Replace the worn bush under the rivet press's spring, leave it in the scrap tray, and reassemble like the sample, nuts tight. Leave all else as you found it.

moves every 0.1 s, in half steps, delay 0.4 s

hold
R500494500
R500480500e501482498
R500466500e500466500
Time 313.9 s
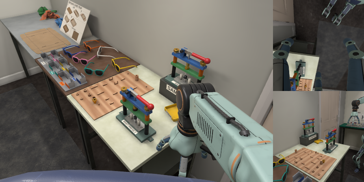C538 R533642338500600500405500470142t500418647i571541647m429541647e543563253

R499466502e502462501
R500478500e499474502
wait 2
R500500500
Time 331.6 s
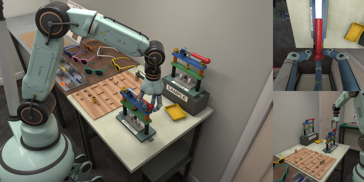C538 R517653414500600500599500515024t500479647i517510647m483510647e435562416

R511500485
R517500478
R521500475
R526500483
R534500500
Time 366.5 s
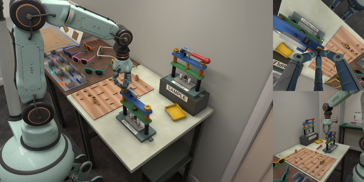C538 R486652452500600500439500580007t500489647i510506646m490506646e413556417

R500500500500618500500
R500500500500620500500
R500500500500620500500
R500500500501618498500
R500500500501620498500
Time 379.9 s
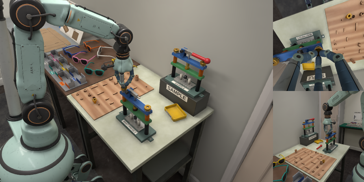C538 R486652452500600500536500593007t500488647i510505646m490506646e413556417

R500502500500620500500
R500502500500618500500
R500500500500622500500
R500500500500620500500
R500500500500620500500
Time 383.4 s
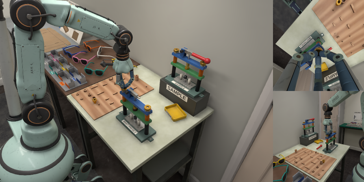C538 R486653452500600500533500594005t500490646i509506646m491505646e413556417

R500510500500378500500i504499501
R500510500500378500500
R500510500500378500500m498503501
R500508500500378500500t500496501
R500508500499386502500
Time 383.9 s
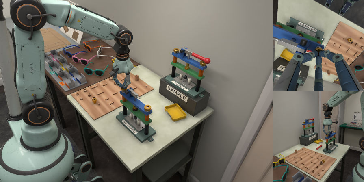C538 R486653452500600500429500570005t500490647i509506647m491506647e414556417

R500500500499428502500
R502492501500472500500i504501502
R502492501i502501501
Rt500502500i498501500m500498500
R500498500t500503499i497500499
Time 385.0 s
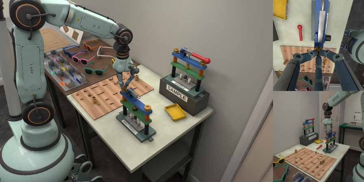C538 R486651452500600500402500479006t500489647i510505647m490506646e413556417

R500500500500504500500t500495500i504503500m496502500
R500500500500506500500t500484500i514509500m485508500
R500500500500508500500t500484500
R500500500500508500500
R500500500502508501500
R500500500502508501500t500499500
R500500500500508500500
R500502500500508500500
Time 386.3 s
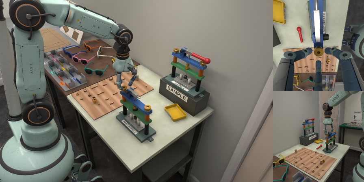C538 R486652452500600501400500491040t500472647i524514647m476514646e413556417

R500512500500502500500
R500510500500502500500
R500508500500502500500
R500506500
hold
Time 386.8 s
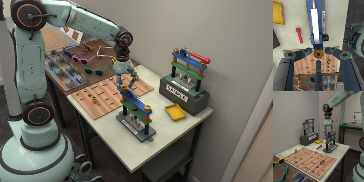C538 R486654452500600501400500494040t500472647i524514647m476514646e414556417

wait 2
Rt500505500i495497499m504498500
hold
Rt500505500i495497500m504498500
Rt500505500i496497500m504498500
Rt500505500i496497500m504498500
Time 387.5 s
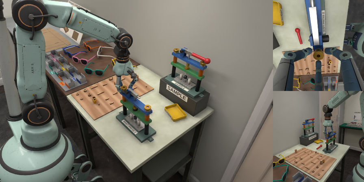C538 R486656452500600501400500495040t500472647i524514647m476514646e414556418

Rt500500499i500500499m504497500
Rt500503498i496497498m503498498
Rt500507497i491495496m507496496
hold
Rm507496497
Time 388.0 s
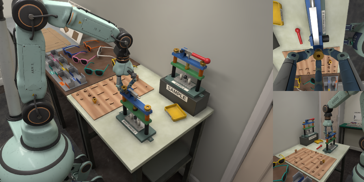C538 R486656452500600501400500495028t500478647i519511647m481512647e414556418

R500496500i492494497
R500492500
R500490500
R500490500
R500488500
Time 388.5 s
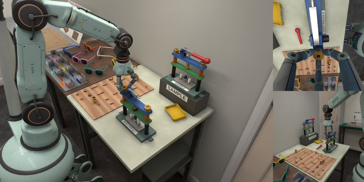C538 R486656452500600501400500495027t500479646i518511647m481511646e414556418

R500488500
R500492500t500508497i491493495m509495496
R500496500t500509497i490493495m510495496
R500498500t500509496i489492494m511494495
hold
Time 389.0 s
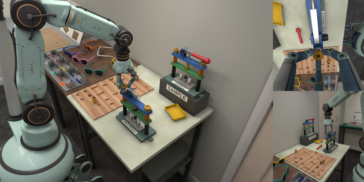C538 R486653452500600501400500495027t500479647i518511647m481511646e413556417

hold
R491496495500502500500
R482492486500506500500
R466492474500510500500
R451500463499516502500
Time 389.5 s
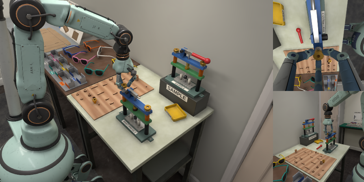C538 R486652452500600501400500495026t500479646i518510647m481511646e413556417

R445510449497536501500
R449520437498558499500
R469530440500578500500
R494540446499590502500
R508544450499594502500
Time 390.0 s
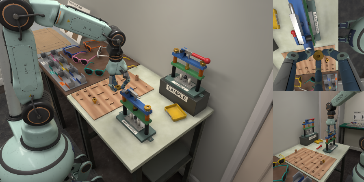C538 R477652445500600501400500506026t500479646i518510647m481511646e406555413

R509544452498596499500
R507544452498598499500
R510548455498596499500
R516554463500596500500
R517556472500598500500
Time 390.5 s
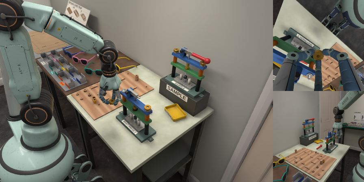C538 R473662430500600501434499575026t500479646i518510647m481511646e399554413

R519558475498598499500
R520560477498596499500
R518562483500598500500
R513560487500596500500
R506560494498590499500
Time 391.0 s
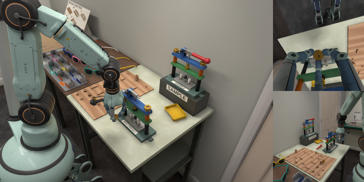C538 R477678419500600501527499596026t500479646i518510647m481511646e413556417

R501554498498578499500
R498542499501562498500
R500528500501544498500
R500518500500528500500
R500512500500518500500
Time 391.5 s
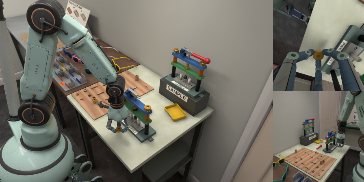C538 R480694416500600500591500542026t500479646i518510647m481511646e430560418

R500508500500512500500
R500504500500508500500
R500502500
hold
hold
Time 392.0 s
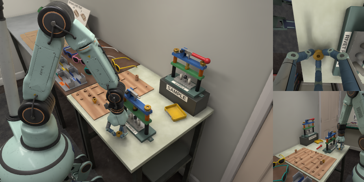C538 R480699416500600500598500518026t500479646i518510647m481511646e435562418

hold
R500500500
R500504500500502500500
R500508500
R499508502
R499508502
R500508500
R500508500
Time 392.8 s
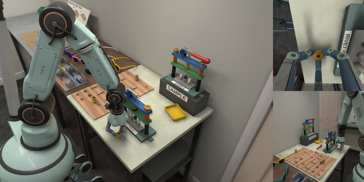C538 R480700416500600500599500515026t500479646i518510647m481511646e436563418

R500506500
R500498500
Rt500509497i491491495m511496495
R500500500
hold
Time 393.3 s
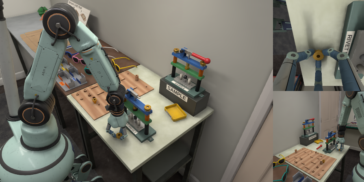C538 R480703416500600500599500514026t500479646i517510646m481510646e438564419

hold
Ri489493495m510494496
Rt500507497i492495496m507496497
Rt500502499i497498499m502499499
Rt500499500i501500500m499501500
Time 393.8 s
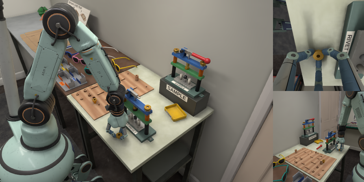C538 R480703416500600500599500514026t500479647i518509646m482511646e438564419

Rt500497500i503501500m498502500
Rt500495500i504502500m496502500
Rt500494500i506503500m495503500
Rt500497500i504503500m497501500
Ri502502500
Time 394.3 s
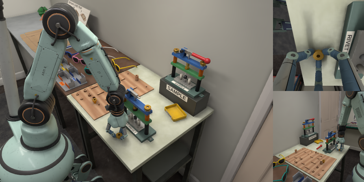C538 R480702416500600500599500514029t500477647i520510647m481512646e438564419

R500498500i500501500
R500492500
R500482500500502500500m499500501
R500470500500504500500
R500458500500506500500
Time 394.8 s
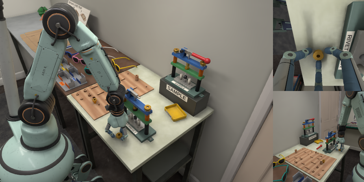C538 R480702416500600500599500514040t500472647i525513647m476514646e438564419

R501436498500514500500
R505416497500524500500
R515404492500546500500
R526404485500570500500
R533400481500584500500
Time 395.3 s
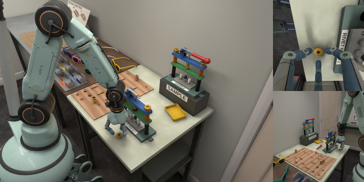C538 R480696416500600500599500512040t500472647i525514647m475514647e432561418

R533402481499590502500
R535404482499592502500
R542408486500592500500
R554426496500594500500
R566448511499592502500
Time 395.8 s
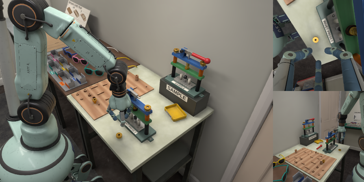C538 R486668413501600500590499455040t500472647i525514647m475514647e413556416

R575472522499584502500
R574486526500576500500
R558494523501558498500
R541496517501542498500
R525496512500528500500
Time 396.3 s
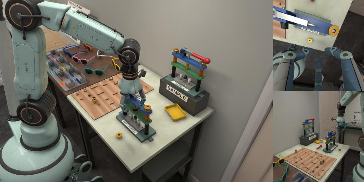C538 R497649411500600500533500406040t500472647i524514647m475514647e416556416

R518498508500518500500
R513498504501512498500
R508500502501508498500
R504500501500504500500
hold
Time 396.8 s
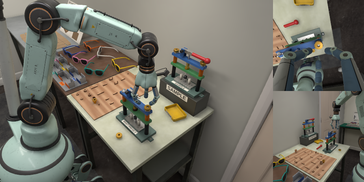C538 R511646417500600500482500402040t500472647i524514647m475514647e428560417

hold
hold
hold
hold
hold
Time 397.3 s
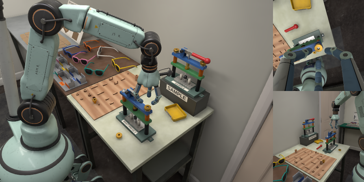C538 R513646418500600500477500403040t500472647i524514647m475514647e429560417

R500504500
R500508500
R500514500
R500518500
R500522500
R500524500500502500500
R500526500
R500526500
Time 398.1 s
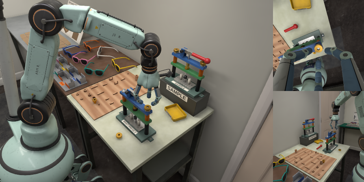C538 R513648417500600500477500403040t500472647i524514647m475514647e430560417

R500522500
R500516500
R500512500
R500508500
R500504500
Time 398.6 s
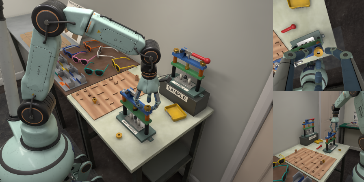C538 R513654417500600500477500403040t500472647i525514647m475514647e432561417

hold
hold
Rt500506500i495498500m505497500
hold
Rt500506500i495497500m506497500
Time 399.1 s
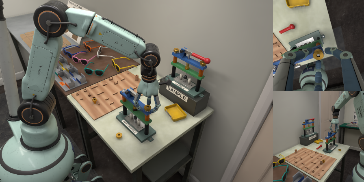C538 R513657417500600500477500403040t500472647i525514647m475514647e433561417

Rt500506500i495497500m506497500
Rt500500499i495497500m506497500
Rt500502499i498499499m502499499
Rt500514494i484491491m516491491
Rt500526487i471483480m529483479
R500500500500498500500t500533480i463479470m536479469
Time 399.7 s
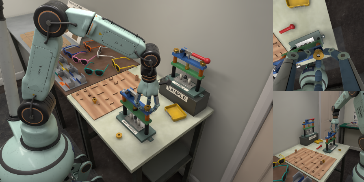C538 R513657418500600500477500403028t500478648i519511647m482511648e433561417

R500500500500486500500i464479471
R500498500500474500500t500531481m535479471
R500498500500462500500
R500498500500452500500
R500498500500446500500
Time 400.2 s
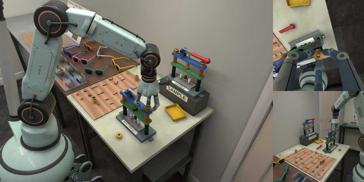C538 R513658418500600500481500402023t500480646i517510646m484510646e433561417

R500498500500444500500
R500498500500444500500
R500498500500442500500
R498498499500444500500
R498498499502444501500
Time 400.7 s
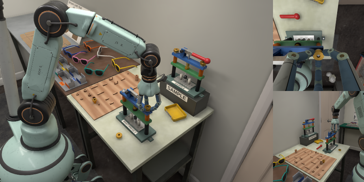C538 R513658418500600500519500402023t500480646i517511646m483509646e433561417

R500498500502448501500
R500498500500456500500t500530482i466477471
R498498499500476500500
R498498499500492500500
hold
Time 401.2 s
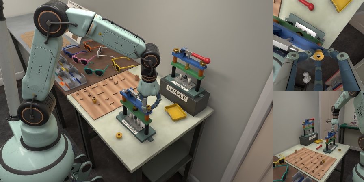C538 R513658417500600501570500428023t500480646i517511646m483509646e433561417

hold
Rt500516492i480487488m520488488
Rt500499500i499500500m501500500
Rt500498500i502501500m498501500
Rt500496500i503501500m497502500
R500500500
Rt500499500
hold
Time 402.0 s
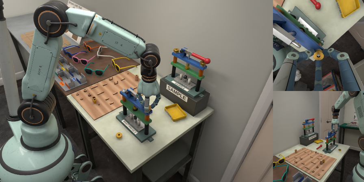C538 R513658417500600500577500436025t500479646i518511647m483510647e433561417

Ri501500500m498501500
R500496500t500499500
R500486500
R500480500
R500482500
R500488500
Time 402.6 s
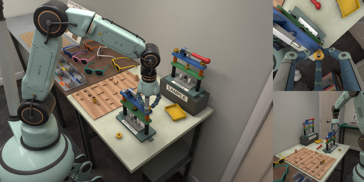C538 R513657417500600500577500436032t500476646i521512647m479512647e433561417

R500492500
R500494500
hold
hold
hold
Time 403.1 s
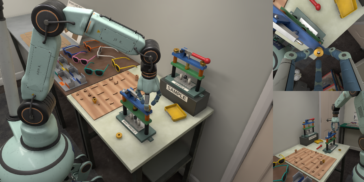C538 R513653417500600500577500436034t500475646i522512647m478513647e431561417

R500500500500534500500t500511500i490494500m510494500
R500500500500570500500
R500502500500588500500t500511500i490494500m510494500
R500502500500592500500t500508497i489494495m511494495
R500502500500594500500t500503500i497499499m503498499
R500500500498594499500t500508496i489494494m511494494
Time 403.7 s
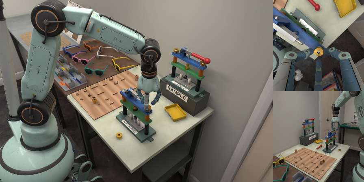C538 R513653417500600500571500429030t500477646i520511647m480512647e431561417

R500500500498594499500t500499502i502501502m498501502
R502500501500594500500t500505497i493496496m507496496
R500502500500596500500t500497502i503502502m497502502
R500502500500594500500t500498501
R499500502500592500500
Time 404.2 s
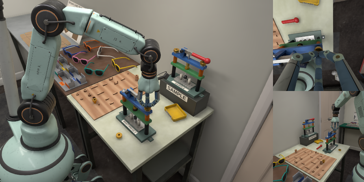C538 R513653417500600500493500400001t500491645i507504644m493504644e431561417

R500500500500588500500
R500502500500570500500
R500502500500550500500
R500500500500526500500
R500500500500510500500
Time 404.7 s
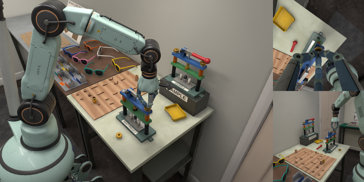C538 R513653418500600500414500448005t500489646i509505646m491505646e431561417

hold
hold
hold
hold
hold
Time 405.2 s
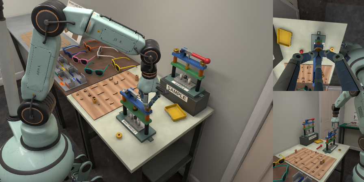C538 R513653418500600500402500478006t500489646i509505646m490506646e431561417

R500510500
R500518500500492500500
R500514500500450500500
R499512502499406502500
R499512502499384502500
R500512500500378500500t500499501m500500501
R500512500500376500500i501500501
R500512500500378500500
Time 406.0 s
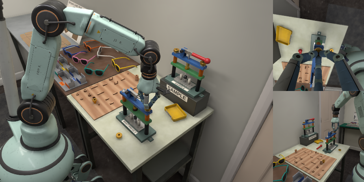C538 R513654417501600500411501455006t500489646i509505646m490505646e432561417

R500512500499380502500
R500514500499380502500t500499501
R500514500500378500500
R500514500500380500500
R500514500499376502500i502500501
